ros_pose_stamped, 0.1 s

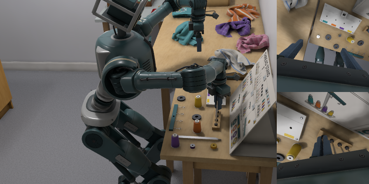R 441 -89 49, 0 -1 -100, 53 -85 1, 5. L 368 180 239, 1 0 -100, 0 -100 0, 110. Base. Camera 290 -1539 1021, -12 85 -52, 99 8 -9
right_pose: {position: {x: 0.4409, y: -0.0893, z: 0.0493}, orientation: {x: 0.962, y: 0.274, z: 0.001, w: 0.004}}
right_gripper: {position: 0.0050}
left_pose: {position: {x: 0.3685, y: 0.1799, z: 0.2387}, orientation: {x: -1.000, y: 0.000, z: -0.004, w: 0.002}}
left_gripper: {position: 0.1100}
base: {forward: 0.0000, left: 0.0000, turn_left: 0.000}

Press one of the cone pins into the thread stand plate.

right_pose: {position: {x: 0.4408, y: -0.0893, z: 0.0489}, orientation: {x: 0.962, y: 0.274, z: 0.000, w: 0.002}}
right_gripper: {position: 0.0003}
left_pose: {position: {x: 0.3685, y: 0.1797, z: 0.2389}, orientation: {x: -1.000, y: 0.000, z: -0.004, w: 0.002}}
base: {forward: -0.0001, left: -0.0001, turn_left: 0.000}
